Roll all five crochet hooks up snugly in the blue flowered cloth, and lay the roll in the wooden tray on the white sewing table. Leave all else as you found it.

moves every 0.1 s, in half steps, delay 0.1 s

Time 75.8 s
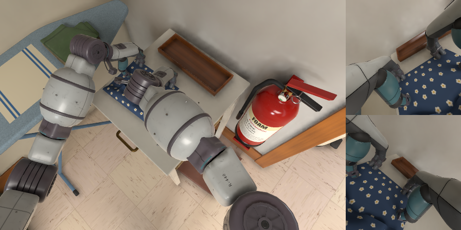C567 R480694358500600499550501587051t521522653i530594654m506594655e534618242 L449694387500600500435500424051t521478653i530407654m506406654e385667270

Rt500499500 L500510500
R500508500
R500508498t500502500 Lt500499500
R498508498t500506500i500497500m500498500 L498510498t501495500i500503500m500501500
R497510496t501511498i500494499m500496499 L497510496t501488498i500507499m500504499
R497508496t501517497i500489499m500494499 L495510497t502481497i500512498m500506499
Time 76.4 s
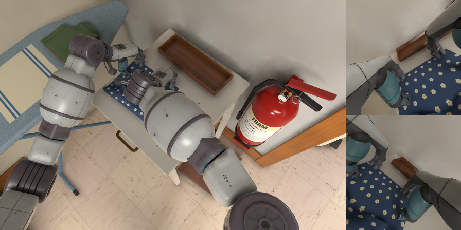C567 R480694358500600499550501587048t521525653i530593654m506593654e535618242 L448694386500600500435500424049t521476653i530407654m506406654e384667269

R499508496t502522495i500486498m500492498 L495508497t502479495i500515497m500508498
R497508496 L495508497t501485497i500512498m500507499
Rt501510498i500491498m500494499 L495508497t500490498i500509499m500507499
R497506494t500502500i500496499 L495506497t500497500i500504500m500504500
R497506494t499499501i500498500m500497500 L495506497m500503501
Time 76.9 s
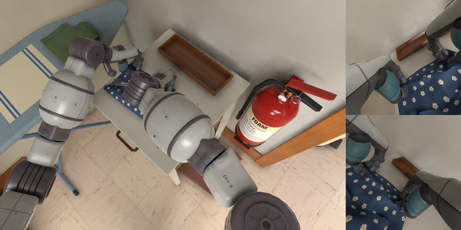C567 R480695357500600500550500586014t523547649i530579652m506584652e535619242 L448695385500600500435500424013t523453649i530423652m506417652e383668269

R497506494t499497502i500500501m500498501 L495508497t499503502i500500501m500502501
Rt499495502i500501501m500500501 L495508497t499506502i500498501m500501501
R498508498t499494502i500501501m500500501 Lt499506502i500498501
R500510500t499495502i500501501 Lt499506502i500498501m500500501
Rt500495502i500502501m500500501 Lt499505502i500498501
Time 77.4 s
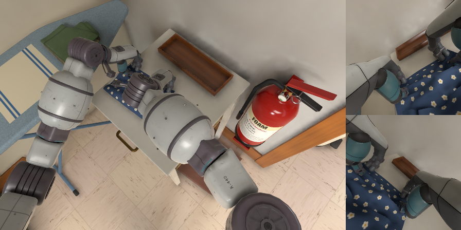C567 R479695356500600500550500586017t522543651i530579653m506581653e536619242 L447695385500600500435500424015t522457651i530423653m506420653e383669268

R500510500i500502501
R498510498t500494501 L496512501t500506502i500497502m500499501
R497510496t499493502m500499501 L494512499i500495502
R497510496t500499500m500500501 L494512497t500501501i500498501m500500501
R497510496t500505499i500497499m500499499 L494512497t500495499i500502499m500502499
R497510496t501511497i500493498m500497498 L494512497t500491498i500505499m500504499
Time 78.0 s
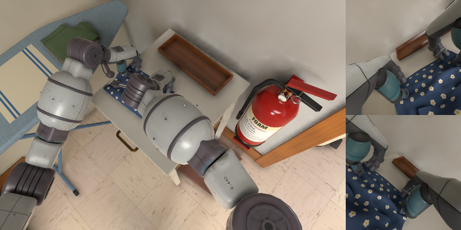C567 R479694356500600500550500587021t522540652i530581654m506581654e536618242 L447694384500600500435500424020t522460652i530421654m506419654e382669268

R497508494t502517495i500489497m500495498 Lt501487496i500509497m500505498
R497508496t502516495i500490498m500495499 L496510499t501486496i500509498m500505499
R497506496t501511496i500492498m500496499 L495508497t501487496i500509498m500505499
R497506494t500506498m500497500 Lt501491497i500506498
R497506494t500506499i500494499m500497500 L493508495t501491497i500508498m500504499
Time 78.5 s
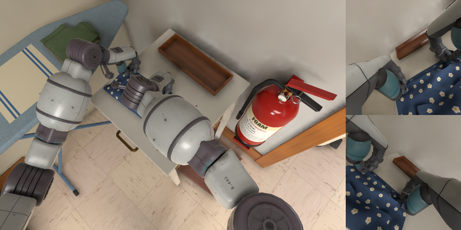C567 R478695354500600500550500587000t523557647i530571652m506575652e536619242 L446695383500600500435500424000t523446649i530429652m506427652e381670267

R497508494 L493508495t501491496i500509497m500503499
R497508494t501507498i499492498m500497499 Lm500503499
Rt501508497i499491497m500496499 Lt501490496i499510497
L498510500
Ri500491497 Lm500501500
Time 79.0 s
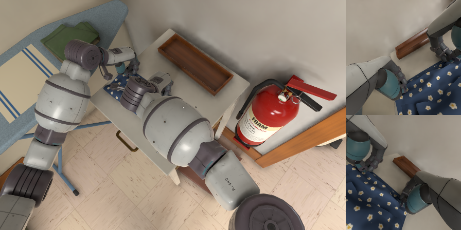C567 R477695353500600500550500586000t522558648i530571652m506570651e537619241 L445695382501600500435500424000t522446649i530429653m506431651e380670266

Lt501489496m500502500
Rt501508497i500491497
Li500511496
Lt502488496
R498508500i499490497m501498500
R498500498t501509497 L498502500m500501500
R496492499 L496494499i499512496
R498484498m500497499 L496486499t502488495
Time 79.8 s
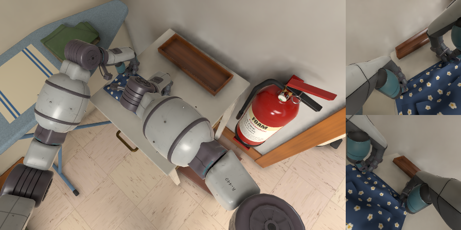C567 R477695353500600500550501586000t522558649i530571653m506570652e537618241 L445694382500600499435500424000t522444650i530429653m506432652e380670266

R498476498t502510496i500489496 L496478499m500502499
R497476496 L497476496
R497478496 L497478496t502487495
Rt502511496 L500488498m501502500
R500496500m500497499
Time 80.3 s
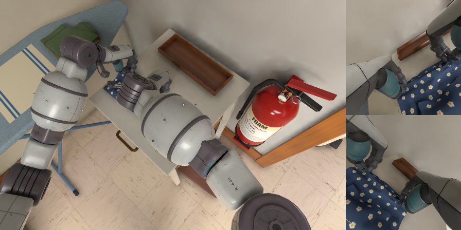C567 R477689352500600499550501586000t522558649i530570653m506569652e538616242 L444689381500600500435500424000t522445650i530430653m506432652e379669267

Ri499489496 Li500512496
Rm500496499 Lm500503499
Ri499488496 Li499513496
Rt502511495 Lt502486494
Rt502512495 Lm500503499
Lt502485494m500503499
Ri499488495m500496498 Li500513495
Lm500503499
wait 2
Lt502484494m501504499
hold
Li499513495
hold
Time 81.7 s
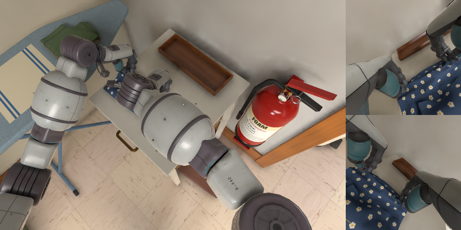C567 R477689353500600499550501587000t521558650i530570653m505568653e538615242 L444689381500600499435499424000t521445651i530431654m506434653e379669267

Lt502484493m500505498
Li499514495
hold
hold
Lt503483493
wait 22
R492484497 L493484495
R481468493502500500500 L488466488502500500500
R469454484 L479452477
R466454472504500497500 L473452467504500497500
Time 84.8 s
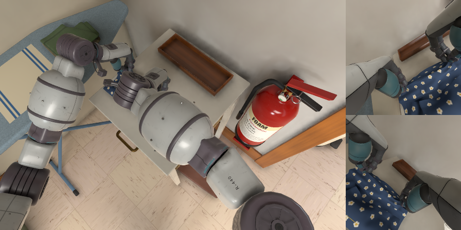C567 R474685352500600500550500587000t522558650i530570653m505568653e538614242 L443685380500600500435500424000t521445651i529432654m506434653e377669267

R463454465505500495500 L468456462505500495500
R464462459507500495500 L464462457505500493500
R461472455509500493500 L461470453507500491500
R461478453513500492500 L457478452510500488500
R462486457513500492500 L462488457511500490500
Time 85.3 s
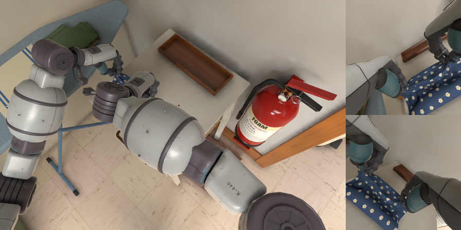C567 R466676342504600507550492586000t522558650i530570653m505568652e540608242 L434675370505600506436508424000t521445651i529432654m506434653e366672261

R471492466511500492500 L469492466509500491500
R483498480 L485496480505500495500
Re500506500 L495502493
hold
L500502502
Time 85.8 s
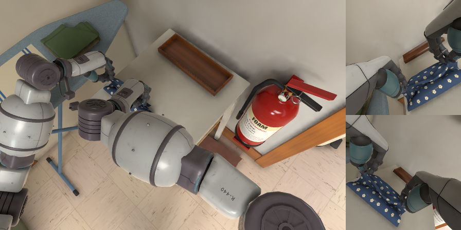C567 R461674336508599514549484586000t522558650i530570653m505568652e539607242 L429674364510599513436516424000t521445651i529432654m506434653e358677252

hold
hold
hold
hold
hold
hold
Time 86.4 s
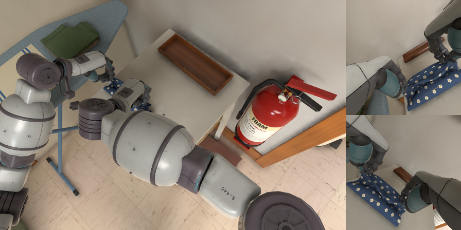C567 R461674337508599513549485586000t522558650i530570653m505568652e539608242 L429674364510599512436516424000t521445651i529432654m506434653e358677252

hold
hold
hold
hold
hold
hold
hold
hold
hold
hold
L498500500
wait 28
R497500496502500500500 L497502496500500498500
R486502484508500497500 L485504482505500495500
R473506465513500492500 L471508466511500490500
R459514451517500490500 L459516451516500488500
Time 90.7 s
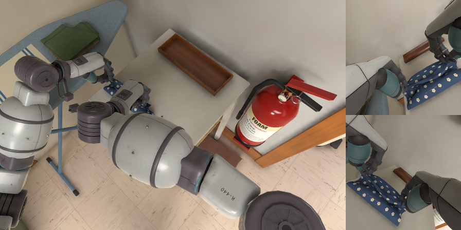C567 R459675335509598516549481585000t522558650i530570653m505568652e539608242 L428674362512598514437518425000t521445651i529432654m506434653e357678250

R454522446520500487500 L454522446518500483500e458548405
R459528453519500489500e473522506 L459528451516500486500e469546407
R471528464515500490500e476534503 L471528464512500488500
R485518482e488532500 L485520482507500493500
hold
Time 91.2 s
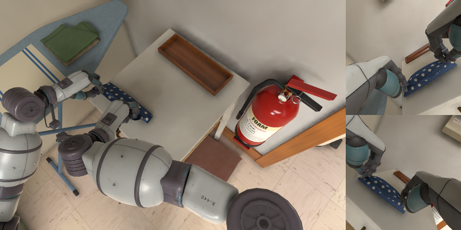C567 R451680324517593531547465581000t522558650i530570653m505568652e534612244 L419680352523593527440535428000t521445651i529432654m506434653e348688230

R500500502
hold
hold
hold
hold
